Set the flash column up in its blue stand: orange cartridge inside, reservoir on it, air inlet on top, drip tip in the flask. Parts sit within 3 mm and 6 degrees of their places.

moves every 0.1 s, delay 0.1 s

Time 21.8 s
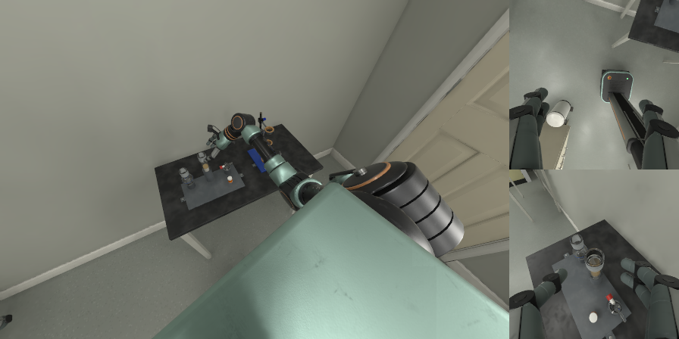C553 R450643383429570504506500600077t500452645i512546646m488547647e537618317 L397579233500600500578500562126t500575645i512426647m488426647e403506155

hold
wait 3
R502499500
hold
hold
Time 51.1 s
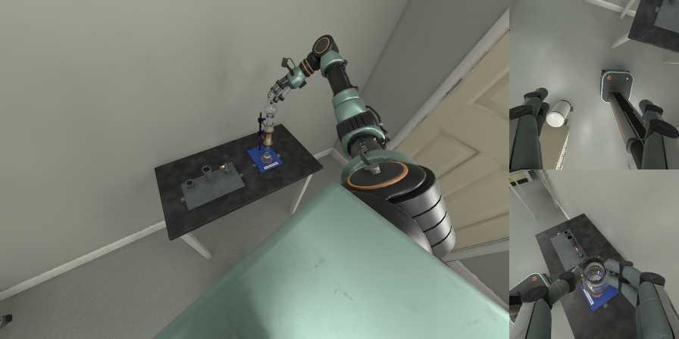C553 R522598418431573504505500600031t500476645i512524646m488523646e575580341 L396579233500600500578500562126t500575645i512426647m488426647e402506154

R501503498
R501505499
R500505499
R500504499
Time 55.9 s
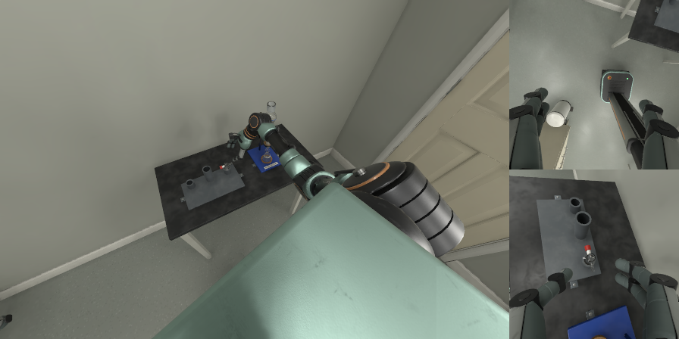C553 R474659395445583507473474593062t500460645i512539647m488539647e546615322 L396579233500600500578500562126t500575645i512426647m488426647e403506155

R491523498504498500500
R496513499
R499503500
hold
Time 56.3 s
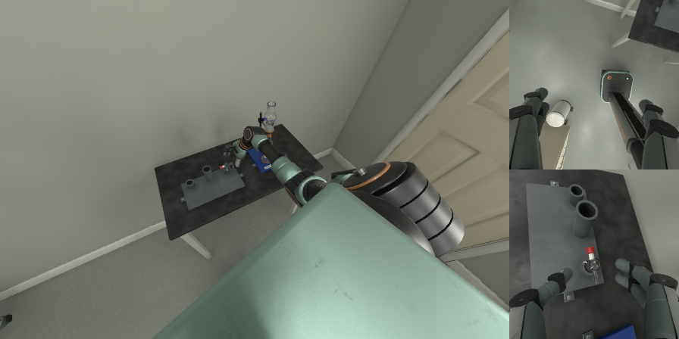C553 R469671394444583509470470590062t500460645i512539647m488539647e541617319 L397579233500600500578500562126t500575645i512426647m488426647e403506155

hold
hold
R501499500
R502499500
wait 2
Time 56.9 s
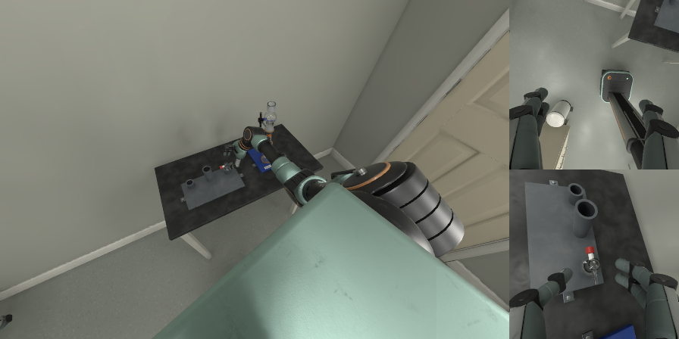C553 R469671395445583510470469590062t500460645i512539647m488539647e541617320 L397579233500600500578500562126t500575645i512426647m488426647e403506155

R501499500
hold
R500500500t500504500i500496500m500496500
R497507500t500512500i500488500m500488500
R494515501501499501500t500512500i500488500m500488500
R492520501t500512500i500488500m500488500
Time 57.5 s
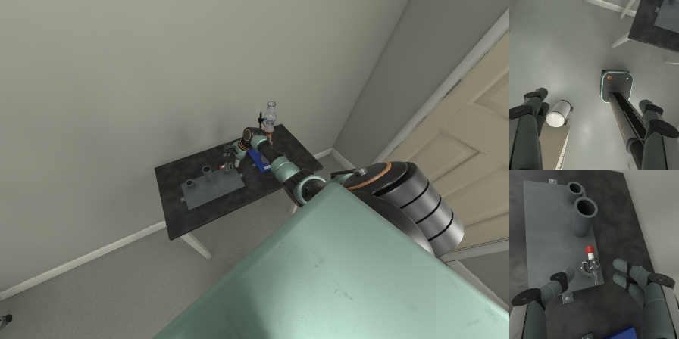C553 R468673395444583509470470590049t500466646i512533647m488533647e540617320 L396579233500600500578500562126t500575645i512426647m488426647e403506155

R491521501t500512500i500488500m500488500
R493517501t500503500i500499500m500498500
R495511501t500510497i500492498m500493498
R498506500t500503500i500496500m500497500
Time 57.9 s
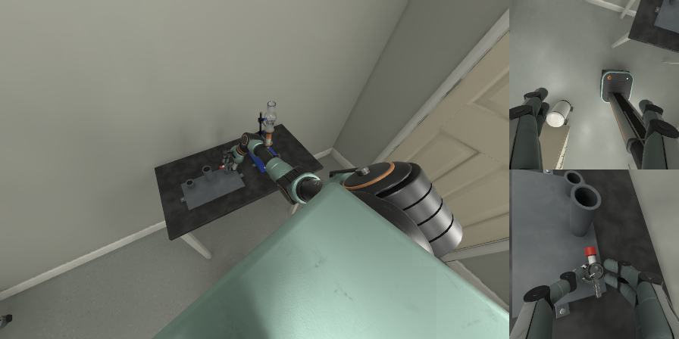C553 R465681396444582510469469590029t500477646i512523647m488523647e535615321 L397580233500600500578500562126t500575645i512426647m488426647e403506155

Rt500504500m500495500
Rt500497501i500501501m500497501
Rt500506498i500495498m500496499
Rt500514494i500489495m500491496
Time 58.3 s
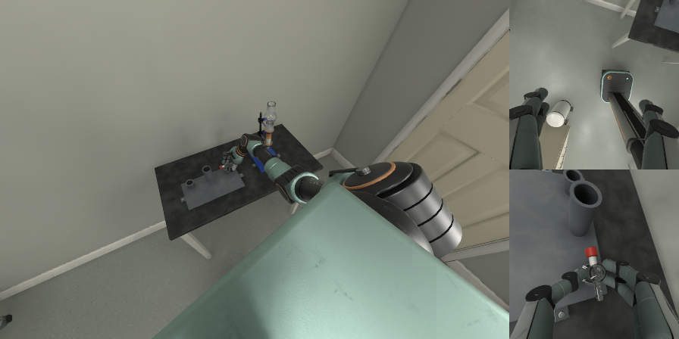C553 R465682396444582510469469590021t500480645i512520647m488518646e533615322 L397579233500600500578500562126t500575645i512426647m488426647e403506155

Rt500515495i500488496m500491497
Rt500514495i500488497m500491497
Rt500517493i500487496m500489496
R501497500i500486495m500488495
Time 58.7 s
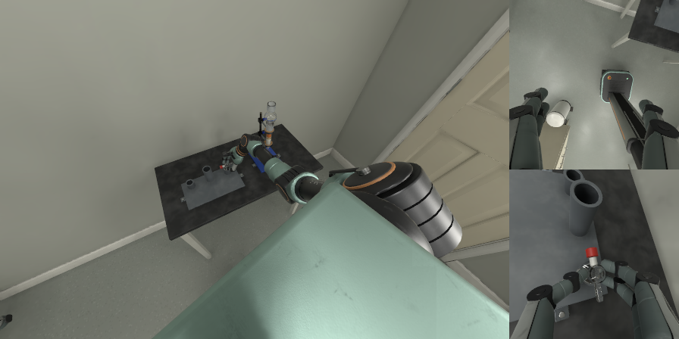C553 R465683396444582510469469590016t500483644i512517646m488516645e533615322 L397579233500600500578500562126t500575645i512426647m488426647e403506155

R501493500t500515494i500488496m500489496
R501486500t500513495i500490497m500491497
R501478500t500512495i500491497m500492497
R501471500t500513495i500490497
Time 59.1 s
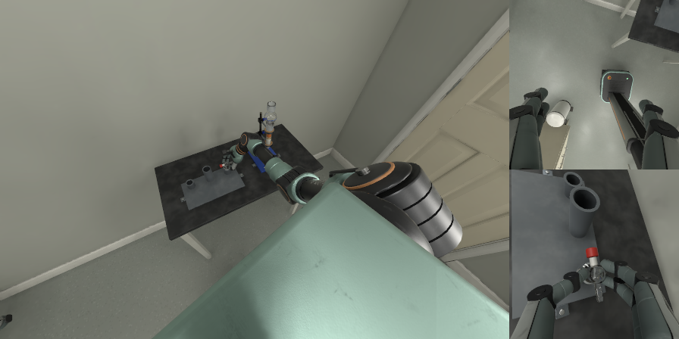C553 R465678396444582510469469590016t500483644i512517646m488516645e535615321 L397579233500600500578500562126t500575645i512426647m488426647e403506155

R503464500500502500500m500491497
R506458501500504500500t500514495i500489497m500490497
R512453503500504500500
R518448505500504500500
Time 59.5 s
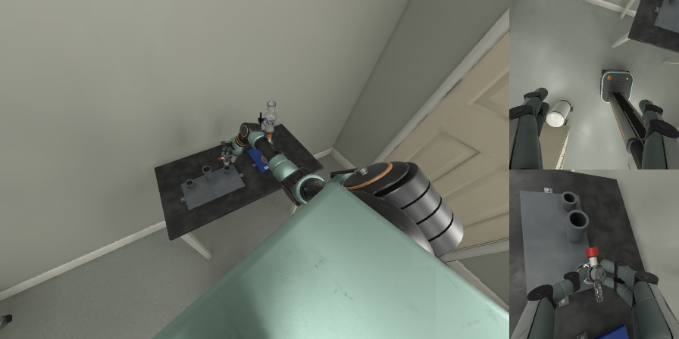C553 R466664397444582512473468591016t500483645i512517646m488516646e538616320 L397580233500600500578500562126t500575645i512426647m488426647e403506155

R521449506499503500500
R522449507499502500500t500512495i500490496m500491497
R523449508500502500500
R524450507500502500500
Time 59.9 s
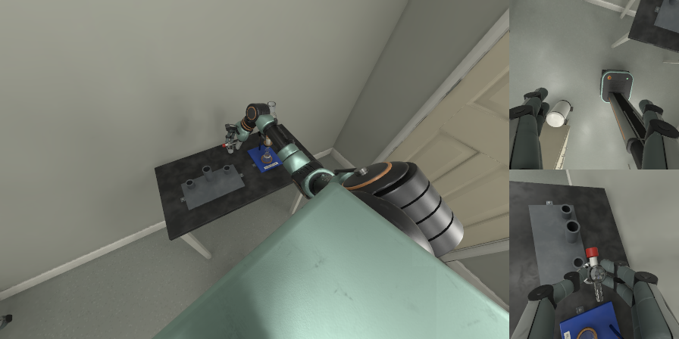C553 R476641400445583514477469592016t500483645i512517646m488516646e549612326 L396579233500600500578500562126t500575645i512426647m488426647e403506155

R525449507
R524450506
R524450507500501500500
R525451507i500491497
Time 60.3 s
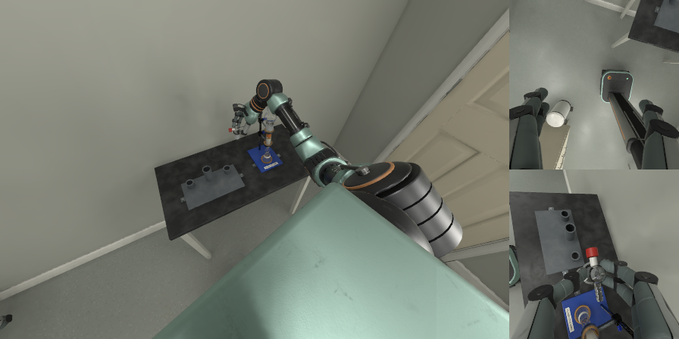C553 R484623402446583515478469592016t500483645i512517646m488516646e556606331 L396579233500600500578500562126t500575645i512426647m488426647e403506155

R526450508
R527451508
R528452509
R530455509
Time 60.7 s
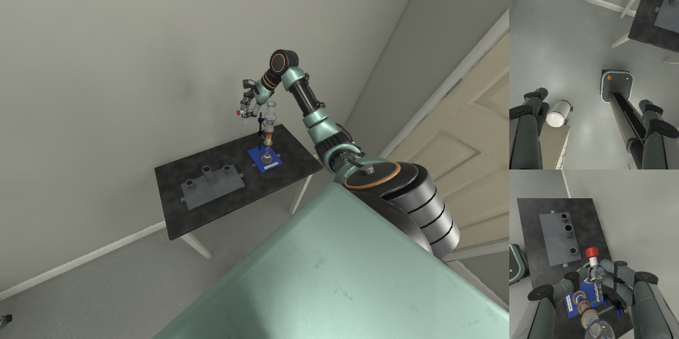C553 R497600406446583515479469593016t500483645i512517646m488516646e565592339 L396579233500600500578500562126t500575645i512426647m488426647e402506155

R533457511500499499500
R536460514
R537469516500498499500
R537481516500497500500
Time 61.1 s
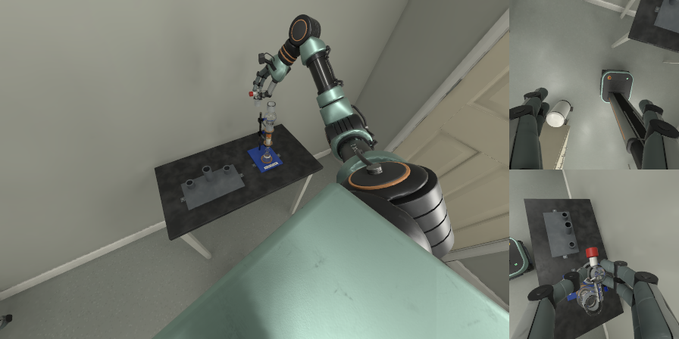C553 R511585412446583514477469592016t500483645i512517646m488516646e568581344 L396579233500600500578500562126t500575645i512426647m488426647e402506155

R534495515500496500500
R527507513500496499500
R516512508500497499500
R507511503500497500500
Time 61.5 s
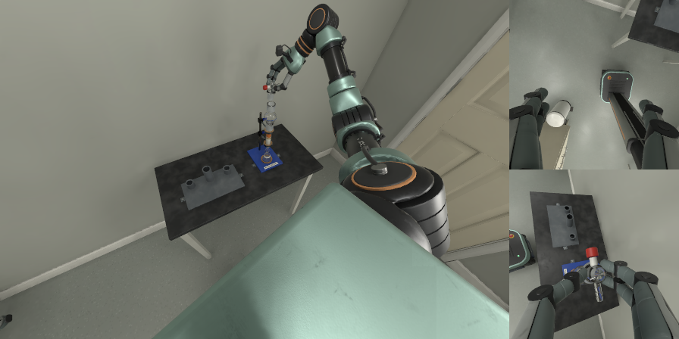C553 R522586418446583511472470591016t500483645i512517646m488516646e570577345 L396579233500600500578500562126t500575645i512426647m488426647e402506154

hold
hold
R500499498
hold
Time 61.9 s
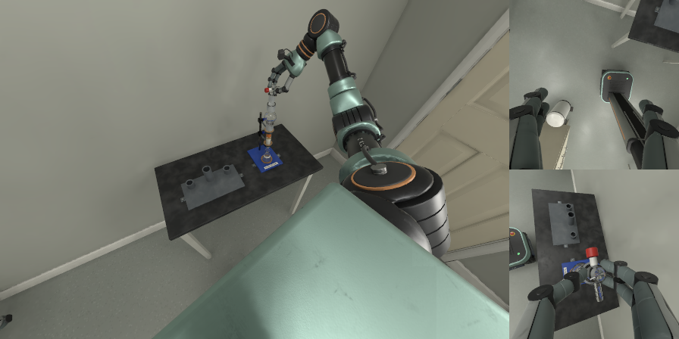C553 R522588418446583510470470591016t500483645i512517646m488516646e571577344 L396579233500600500578500562126t500575645i512426647m488426647e403506155

hold
hold
hold
R500498498
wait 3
R499500498499500498500
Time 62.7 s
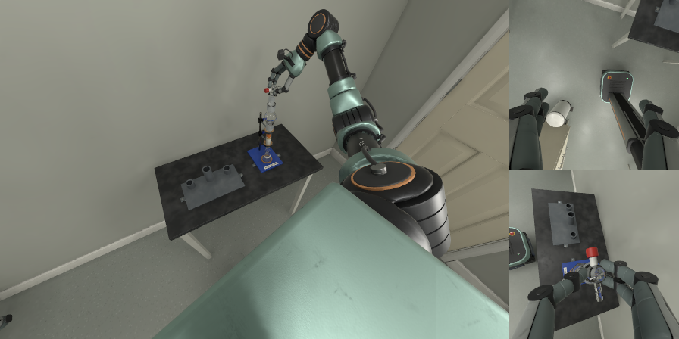C553 R522587418446583510470470591016t500483645i512517646m488516646e571577344 L396579233500600500578500562126t500575645i512426647m488426647e402506155

R498501498497499495500
R497502498497498494500
R498503499
R499504499
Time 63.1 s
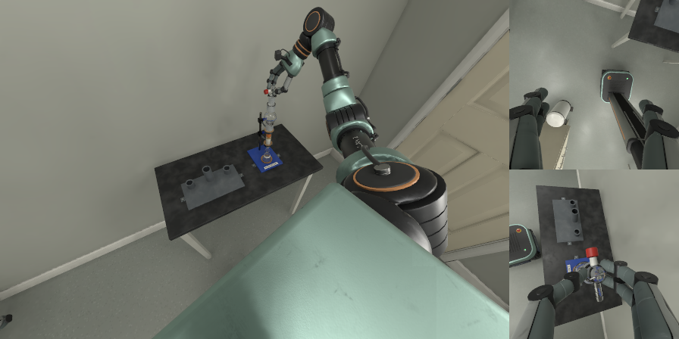C553 R521589418451587506467475591016t500483645i512517646m488516646e566577346 L396579233500600500578500562126t500575645i512426647m488426647e402506155

R501505498
R502504498
R501504498
R500505499
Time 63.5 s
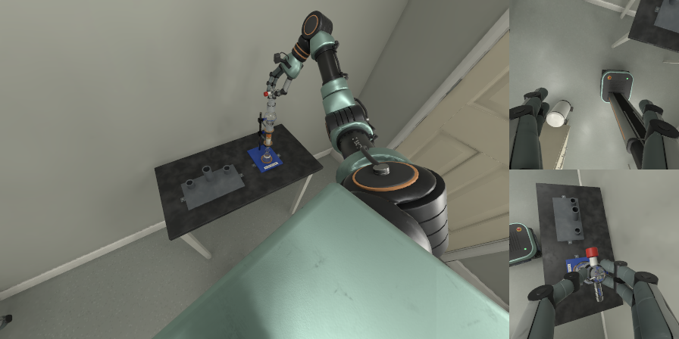C553 R521591418451587506467475591016t500483645i512517646m488516646e566578346 L396579233500600500578500562126t500575645i512426647m488426647e402506154

R500505499
R500504499
R501504498
R501504498
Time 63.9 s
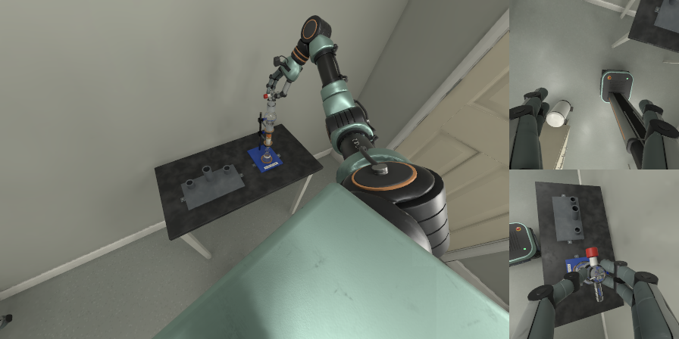C553 R521593418451587506467475591016t500483645i512517646m488516646e567579345 L396579233500600500578500562126t500575645i512426647m488426647e403506154

R501504498
R500504499
R500505499
R500505499
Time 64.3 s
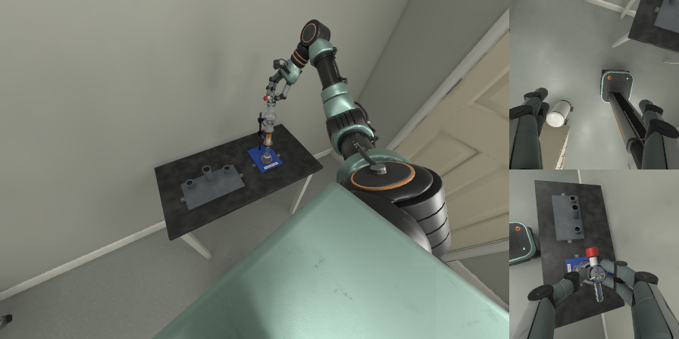C553 R521596418451587506467475591016t500483645i512517646m488516646e567580344 L396579233500600500578500562126t500575645i512426647m488426647e402506155

R501505498
R501503498
hold
hold
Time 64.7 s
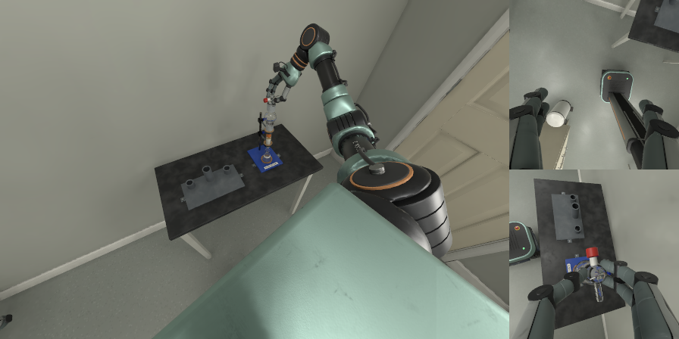C553 R521598418451587506467475591016t500483645i512517646m488516646e568581344 L396579233500600500578500562126t500575645i512426647m488426647e402506155

hold
Rt500510496i500494498m500494498
R500499499t500503499i500498500m500498500
Rt500499500i500501500m500501500
Rt500498500i500502500m500502500
Rt500497500i500503500m500503500
R501498499t500496500i500504500m500504500
R502493499t500487500i500512500m500513500
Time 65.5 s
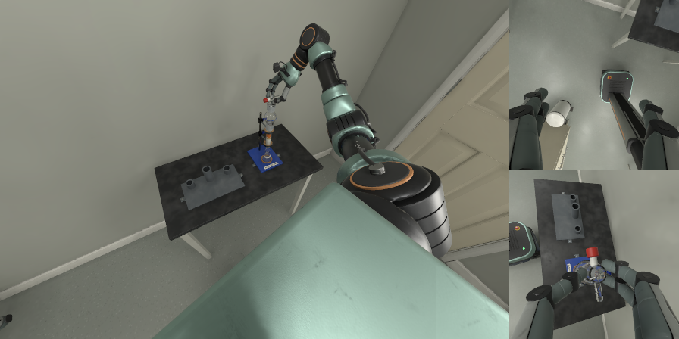C553 R521598418451587506467475591022t500481645i512520647m488519646e568581344 L396579233500600500578500562126t500575645i512426647m488426647e402506155

R505486498t500480500i500519500m500520500
R508478498500500501500t500479500i500520500m500521500
R510472497500500502500
R512464497501500507500
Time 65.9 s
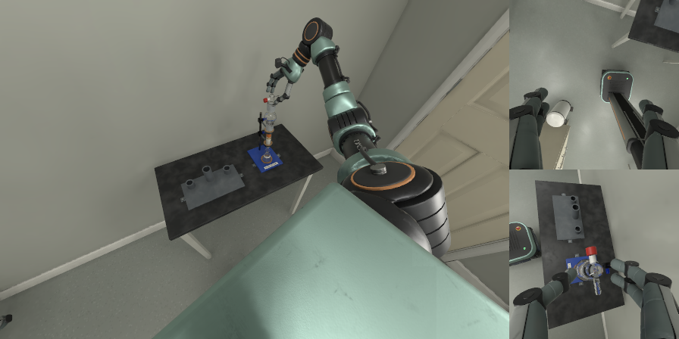C553 R524591417450586506467475591060t500461645i512538647m488538646e569577345 L396579233500600500578500562126t500575645i512426647m488426647e403506154

R515459497501500511500m500503500
R516460497502500514500
R513468497502500514500i500501500
R509478498501500510500
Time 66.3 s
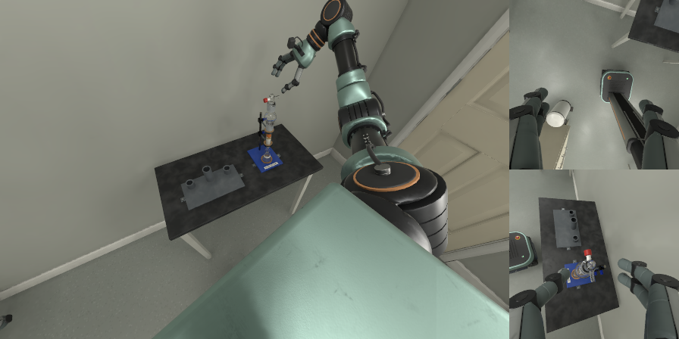C553 R528578417440579508471469591069t500456645i512542647m488543646e574572345 L396579233500600500578500562126t500575645i512426647m488426647e403506155

R504487498500500506500
R501493499500500503500
R500498499
hold
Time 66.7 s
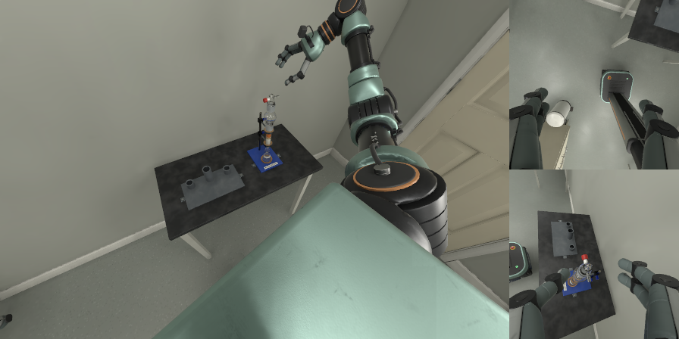C553 R530571417432572509475465590069t500456645i512542647m488543646e578569344 L396579233500600500578500562126t500575645i512426647m488426647e402506155

hold
hold
hold
hold
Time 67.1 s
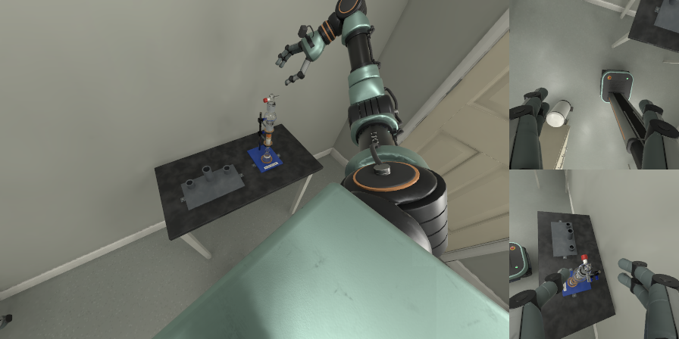C553 R530571417432572509475465590069t500456645i512542647m488543646e578570344 L396579233500600500578500562126t500575645i512426647m488426647e402506155

hold
hold
hold
hold
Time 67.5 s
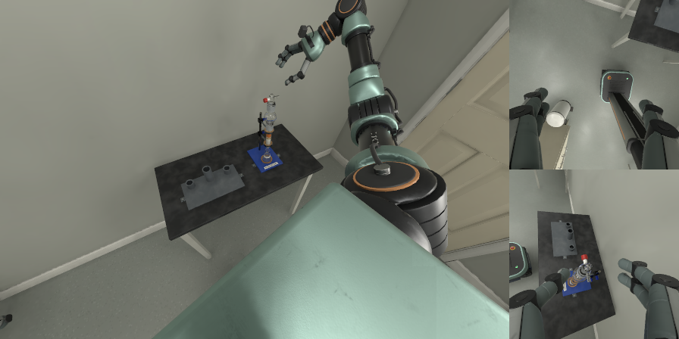C553 R530571417432572509474465590069t500456645i512542647m488543646e578570344 L396579233500600500578500562126t500575645i512426647m488426647e402506155

hold
hold
hold
hold
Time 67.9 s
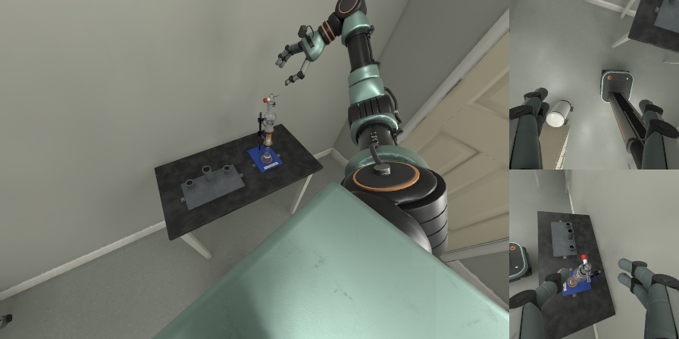C553 R530571417432572509474465590069t500456645i512542647m488543646e578570344 L396579233500600500578500562126t500575645i512426647m488426647e402506155

done
